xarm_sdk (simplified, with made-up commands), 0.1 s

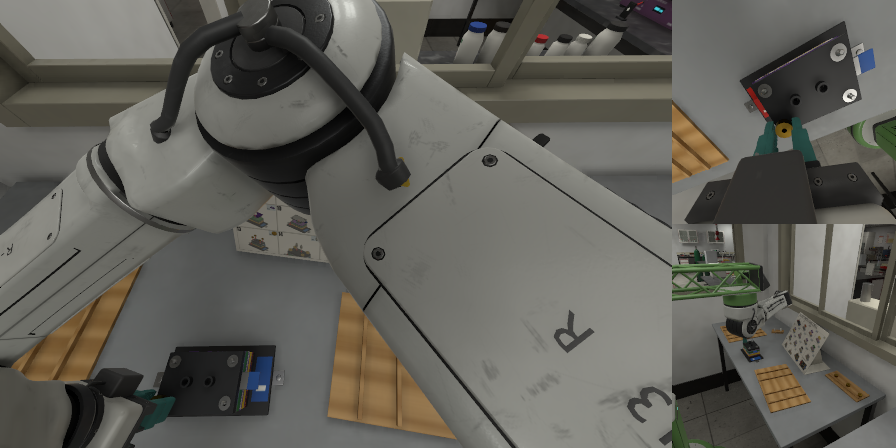R 451 464 102, 0 0 -100, -24 -97 0, 24. Base. Camera 511 197 528, 52 2 -85, 3 -100 0
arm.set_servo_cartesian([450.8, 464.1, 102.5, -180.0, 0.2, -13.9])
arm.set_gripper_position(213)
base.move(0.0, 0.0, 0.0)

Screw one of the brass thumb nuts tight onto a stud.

arm.set_servo_cartesian([451.3, 464.0, 103.4, -180.0, 0.2, -42.9])
arm.set_gripper_position(4)
base.move(0.0, 0.1, 0.0)
